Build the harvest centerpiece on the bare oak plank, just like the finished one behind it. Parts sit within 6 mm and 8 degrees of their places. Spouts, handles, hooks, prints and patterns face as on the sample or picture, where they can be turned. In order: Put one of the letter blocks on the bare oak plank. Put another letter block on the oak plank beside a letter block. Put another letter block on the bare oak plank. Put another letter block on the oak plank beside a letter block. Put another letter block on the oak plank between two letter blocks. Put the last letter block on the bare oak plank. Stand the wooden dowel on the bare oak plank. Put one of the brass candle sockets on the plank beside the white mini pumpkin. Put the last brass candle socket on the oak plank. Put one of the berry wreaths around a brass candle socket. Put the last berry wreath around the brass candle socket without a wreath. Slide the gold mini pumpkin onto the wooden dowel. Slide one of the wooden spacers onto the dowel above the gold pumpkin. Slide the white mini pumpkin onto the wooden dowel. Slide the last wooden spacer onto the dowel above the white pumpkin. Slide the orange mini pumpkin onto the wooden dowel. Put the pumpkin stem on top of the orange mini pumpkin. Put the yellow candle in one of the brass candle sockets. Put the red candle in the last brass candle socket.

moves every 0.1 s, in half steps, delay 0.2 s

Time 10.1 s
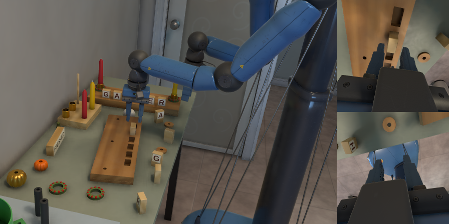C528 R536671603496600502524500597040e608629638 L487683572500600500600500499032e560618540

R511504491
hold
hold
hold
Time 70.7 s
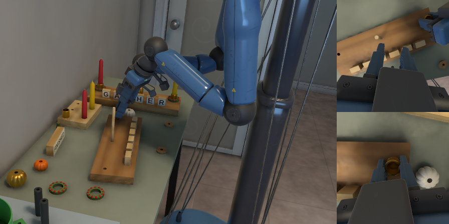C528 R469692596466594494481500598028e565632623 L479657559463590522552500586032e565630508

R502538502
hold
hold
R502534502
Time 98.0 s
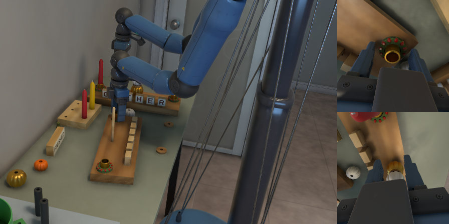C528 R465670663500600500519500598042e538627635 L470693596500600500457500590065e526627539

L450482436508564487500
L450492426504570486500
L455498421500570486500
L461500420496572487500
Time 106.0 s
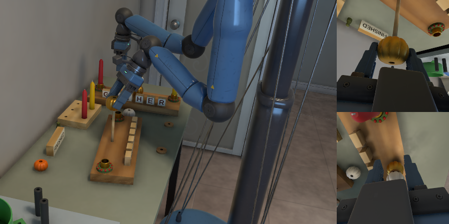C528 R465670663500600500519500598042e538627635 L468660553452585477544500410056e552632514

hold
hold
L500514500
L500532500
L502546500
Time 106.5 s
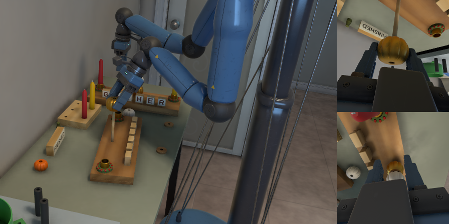C528 R465670663500600500519500598042e538627635 L468660553452585477544500410056e552632513

L502554500
L502558500
L500558500
L500558500
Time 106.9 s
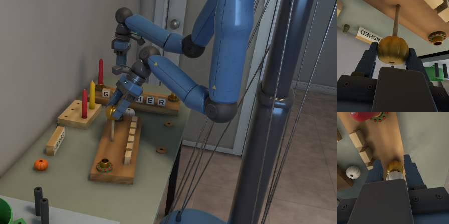C528 R465670663500600500519500598042e538627635 L468670553452585477544500410056e553632512

L500556500
L502554500
L502548500
L500534500
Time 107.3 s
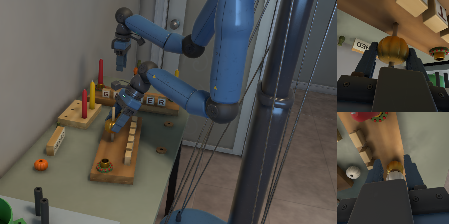C528 R465670663500600500519500598042e538627635 L468684553452585476544500410056e554632511

L500520500500502500515
L502510500
hold
hold
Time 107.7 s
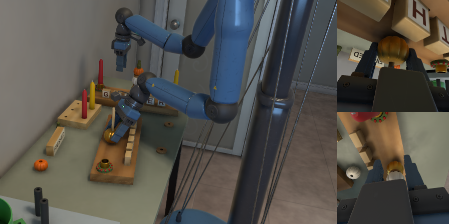C528 R465670663500600500519500598042e538627635 L468692553452585477543500410056e553632512

hold
hold
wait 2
R503502482500502500518 L508486503
R506506460500502498500 L517470508
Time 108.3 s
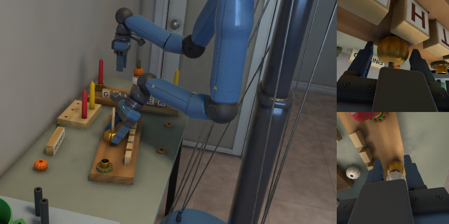C528 R465670663500600500519500598042e538627635 L468692553452585477543500410071e554632512

R511512433499502496500 L527456510
R519514410497506494500 L535450507503500496500
R530518399495514493500 L546462490505502491500
R542520401495520495500 L551478467508502483500
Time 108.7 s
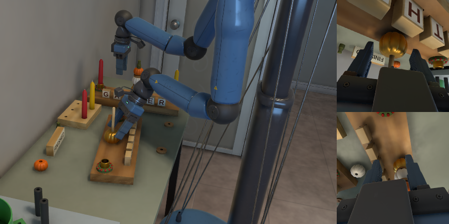C528 R466672654502600499520500598054e540628632 L472686555452585477543500410071e555632510

R554522407495526493500 L543492439511494477500
R561520414493532493500 L527500421512482475500
R562520418491536493500 L505502408512470475500
R561518422491536491500 L485502403513460478500
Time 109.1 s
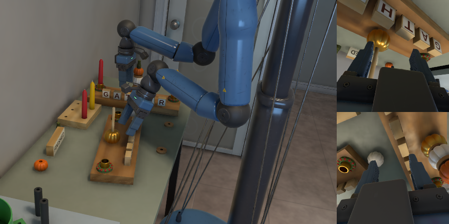C528 R475676632506600496534502594060e550631626 L482681548463591482544500410071e562630504

R560516422490534486500 L473504401513456480500
R558516419488532484500 L472506401513458480500
R554514421484528482500 L469504403515458482500
R549510422481526479500 L471502405516458484500
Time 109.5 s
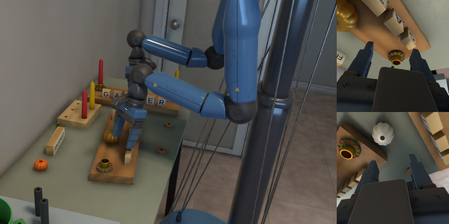C528 R489680614512599487558504581060e561632623 L480681527484598485567500425071e566630512

R547510424479524477500 L476502414516462488500
R543512425477520479500 L480502428511468493500
R537514426475520478500 L487502450506478497500
R531516426475520478500 L492502469504488501500
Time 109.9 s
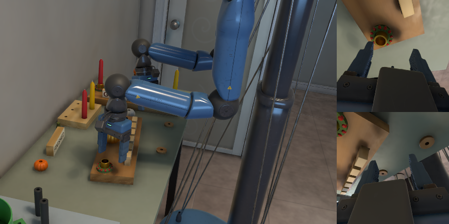C528 R500683597522593472574503567060e566632623 L474682506499600496586499449071e554632519

R525518423475520480500 L496500485500494502500
R523520422474520482500
R518520430478518485500
R513518439481516489500 L500500500
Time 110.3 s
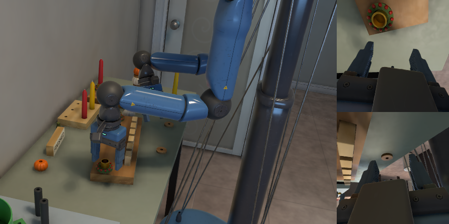C528 R508687580531582452584501555060e568632624 L472683499500600500591500459071e549632518

R508512457485512494500
R506506475489508494500
R500502488
hold
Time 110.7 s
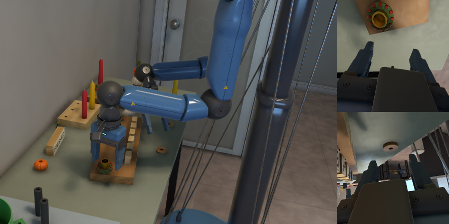C528 R511691567531572438589500545060e568632624 L472683499500600500591500459071e549632518

hold
hold
R505512491
R511526477
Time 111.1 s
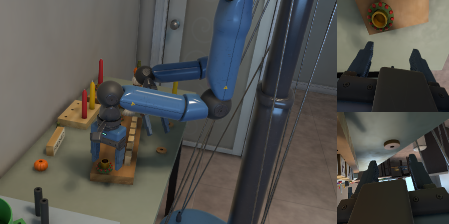C528 R511691565531570435590500543060e568632624 L472683499500600500591500459071e549632518

R517538464
R520544458
R517536468
R511522479500500502472
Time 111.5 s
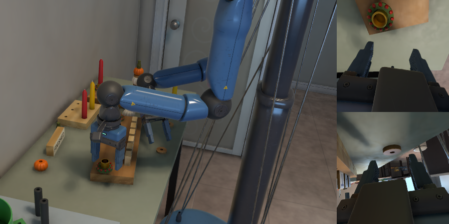C528 R514698559531569435590500543060e567632623 L472683499500600500591500459071e549632518

R506510489
R503504496
hold
R500500500
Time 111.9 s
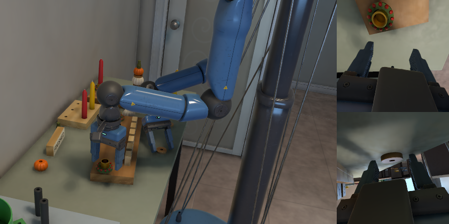C528 R516702555531570435590500543060e566632623 L472683499500600500591500459071e549632518

hold
hold
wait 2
R500484500500500500490
R496466499
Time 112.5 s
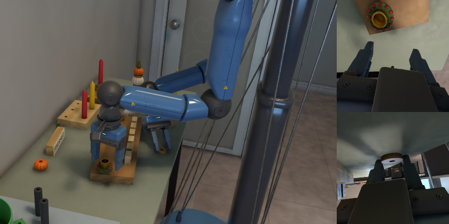C528 R516702555531570435590500543038e566632623 L472683499500600500591500459071e549632518

R483448494
R467436487
R448430483
R432430478
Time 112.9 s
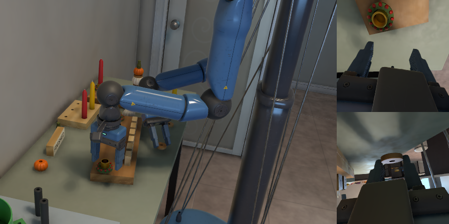C528 R514695554531570435590501543038e567632623 L472683499500600500591500459071e549632518

R429428476
R429426476
R431426476
R431428476
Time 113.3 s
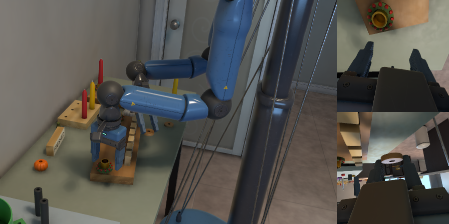C528 R501680550531570435590500543038e556631619 L472683499500600500591500459071e549632518

R426430480
R424434481498500500500
R429448488
R438464495500500500500
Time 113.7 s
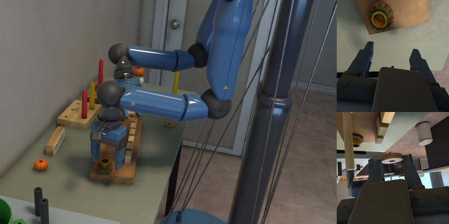C528 R485664545531570435590500543038e540628613 L472683499500600500591500459071e549632518

R454478500502500500500
R471490504
R488496502
hold
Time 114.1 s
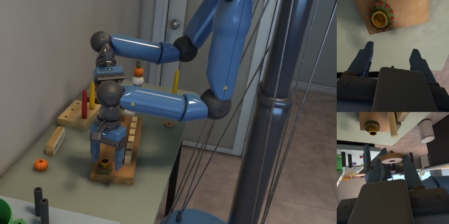C528 R471655543532569435590500544038e527622609 L472683499500600500591500459071e549632518

R502500500
hold
R502500502
R502500512
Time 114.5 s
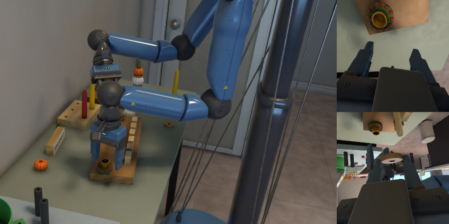C528 R469654544531570435590500544038e526621608 L472683499500600500591500459071e549632518

R507502523
R509508534
R509514536
R507518523
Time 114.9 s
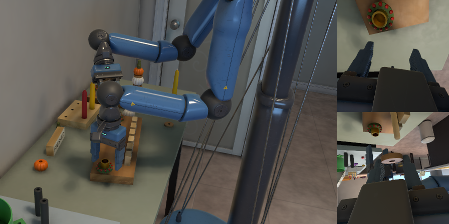C528 R470655546531570435590500543038e527622610 L472683499500600500591500459071e549632518

R503520508
R500520502
R500516500
R500514500
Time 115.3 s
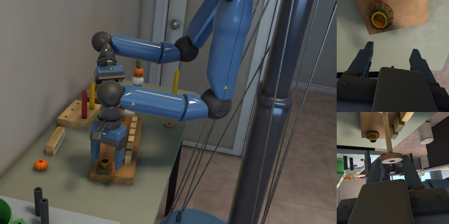C528 R471658551531570435590500544038e529623612 L472683499500600500591500459071e549632518

R500512500
hold
hold
hold
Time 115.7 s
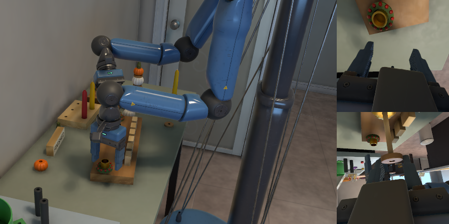C528 R471662551531570435590500544038e530623612 L472683499500600500591500459071e549632518

R500512500
R500528500
R500540500
R500548500
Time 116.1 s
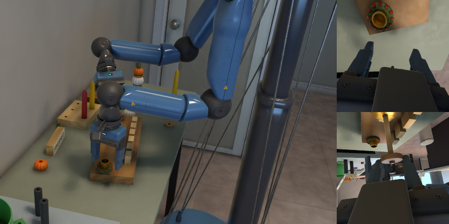C528 R471664551531570435590500544038e529623612 L472683499500600500591500459071e549632518

R500552500
R500552500
R500546500
R500540502
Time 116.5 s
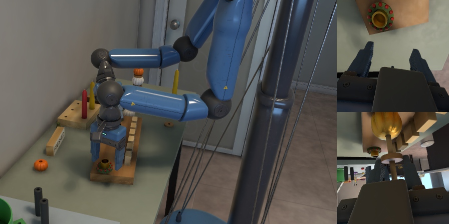C528 R471675551532569435590500544038e529623612 L472683499500600500591500459071e549632518

R500530502
R500518500502500500514
R500508500
hold
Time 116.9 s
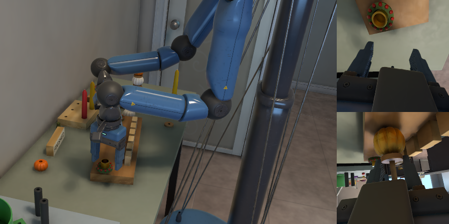C528 R471683552531570435590500544038e527622612 L472683499500600500591500459071e549632518

hold
hold
hold
hold
